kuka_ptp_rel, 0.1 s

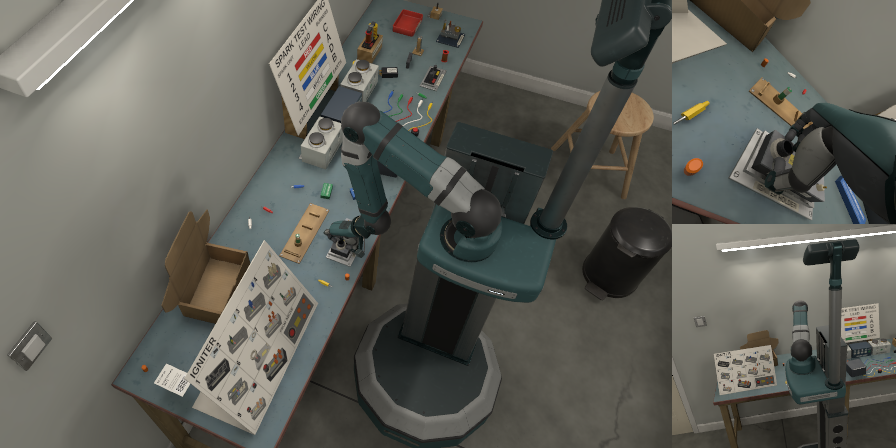R joints 101 65 132 -54 -4, 1 -366 44, -4 1 -100, -14 -99 0, 18, tips 17 24 105, 17 70 106, 6 43 72. Torso joints 791. Base. Camera 932 32 1614, -52 -23 -82, -40 92 0

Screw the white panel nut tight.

PTP_REL {A1 -0.30, A2 0.06, A3 0.11, A4 -0.50, A5 -3.63}
GRIP(26.9)
